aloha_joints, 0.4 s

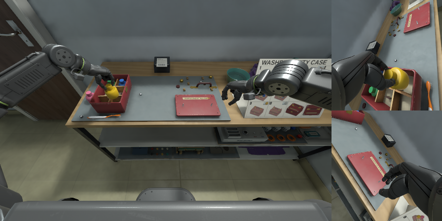R joints 120 76 -121 126 74 -53 36, 468 -260 944, 0 0 -100, 94 34 0, 19, tips 12 24 105, 20 55 106, 6 55 106, -9 34 55, -18 33 50. L joints 77 61 -70 93 94 -62 -17, 568 270 938, 0 0 -100, -71 71 0, 13, tips 14 -21 104, 14 -55 105, 5 -38 53, -8 -35 47, -19 -35 43. Torso joints 648. Base. Head 0 52. Camera 128 0 1311, 61 0 -79, 0 -100 0
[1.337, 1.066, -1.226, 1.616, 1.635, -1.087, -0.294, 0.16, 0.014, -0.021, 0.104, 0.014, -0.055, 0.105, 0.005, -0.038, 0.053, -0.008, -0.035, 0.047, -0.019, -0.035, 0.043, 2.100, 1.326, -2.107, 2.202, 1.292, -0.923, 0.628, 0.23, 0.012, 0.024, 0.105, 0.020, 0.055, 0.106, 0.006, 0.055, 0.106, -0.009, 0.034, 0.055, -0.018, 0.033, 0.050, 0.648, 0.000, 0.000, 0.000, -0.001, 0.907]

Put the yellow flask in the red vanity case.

[1.316, 1.057, -1.244, 1.617, 1.596, -1.067, -0.288, 0.00, 0.016, -0.039, 0.099, 0.015, -0.039, 0.099, 0.005, -0.038, 0.053, -0.009, -0.035, 0.048, -0.018, -0.035, 0.043, 2.099, 1.326, -2.107, 2.202, 1.292, -0.923, 0.628, 0.24, 0.012, 0.023, 0.105, 0.021, 0.054, 0.106, 0.006, 0.056, 0.106, -0.009, 0.034, 0.054, -0.017, 0.033, 0.050, 0.648, 0.000, 0.000, 0.000, 0.000, 0.907]
